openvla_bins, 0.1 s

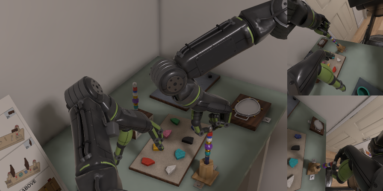R 171 93 959, 17 88 44, 88 -33 33, 2, tips 19 32 106, 20 54 107, 6 44 64, -11 42 58, -22 41 52. L -13 139 939, 5 82 56, -90 28 -33, 96, tips 15 12 123, 21 -106 124, 4 -106 125, -13 -107 122, -28 -104 102. Base. Camera 789, -3 -82 -57

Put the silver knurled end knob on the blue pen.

128 128 128 129 132 130 0 128 128 128 128 128 128 128 128 128 128 128 128 128 128 128 128 128 128 128 128 128 255 128 128 128 128 128 128 128 128 128 128 128 128 128 128 128 128 128 128
